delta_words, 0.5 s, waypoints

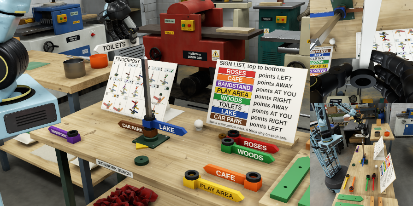R -131 276 1502, 24 94 25, -70 -2 72, 38, tips 0 -28 174, 30 21 175, 0 33 178, -30 32 178. Base. Camera 711, -3 36 93, 100 7 0

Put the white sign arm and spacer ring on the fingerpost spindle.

R right 35 up 32 near 61 ccw 10 close 15t500522492i500496499m500482495r500482495
